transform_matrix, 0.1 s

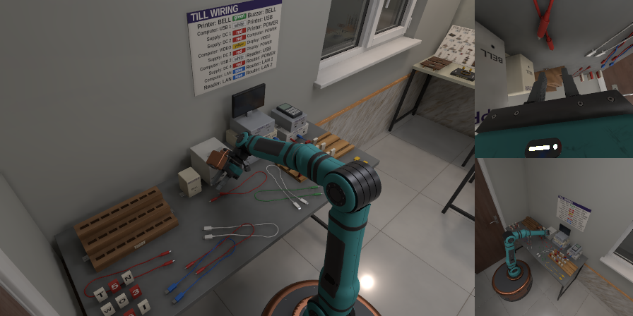R 620 253 887, -18 72 -67, -97 -24 0, 30. Camera -261 519 1807, 71 -29 -64, -38 -93 0
matrix: 0.162 -0.970 -0.180 0.620 -0.647 -0.242 0.723 0.253 -0.745 -0.001 -0.667 0.887; gripper: 0.030

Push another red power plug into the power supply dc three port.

matrix: 0.170 -0.967 -0.188 0.621 -0.645 -0.254 0.721 0.254 -0.745 -0.002 -0.667 0.883
